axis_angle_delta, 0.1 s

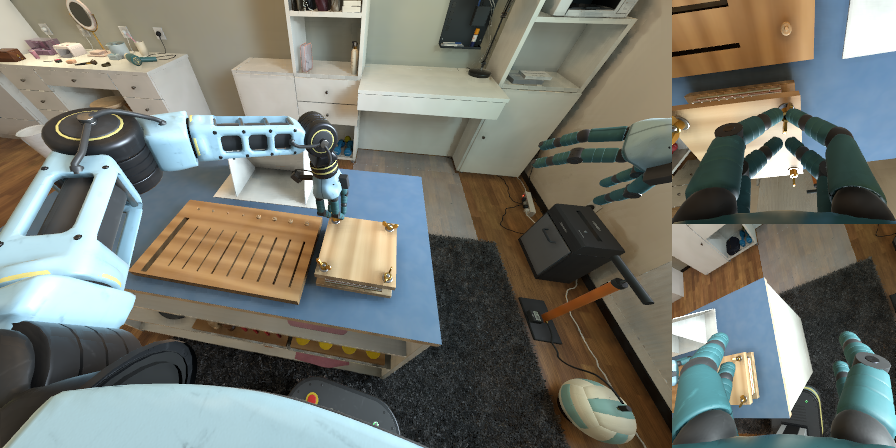R 554 -284 1092, 51 27 -82, -7 -93 -35, 112, tips 19 -66 131, 19 66 131, -19 66 131, -19 -66 131. L 519 142 896, 5 -16 -99, 100 -1 5, 2, tips 18 10 131, 19 -9 131, -19 -9 131, -19 9 131. Base. Head 17 50. Camera 128 21 1331, 62 19 -76, 29 -96 0

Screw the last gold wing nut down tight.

right position: 0.0 0.1 0.0; rotation: -0.86 -0.44 -0.27 0.1; thumb: 0.0 0.1 0.1; index: 0.0 0.0 0.0; middle: 0.0 0.0 0.0; ring: 0.0 0.0 0.0
left position: -0.8 -0.5 0.4; rotation: -0.64 0.01 0.77 19.7; gripper: 0.0; thumb: 0.0 0.0 0.0; index: 0.0 0.4 0.0; middle: 0.0 0.4 0.0; ring: 0.0 -0.4 0.0
base: 0.0 0.0 0.0
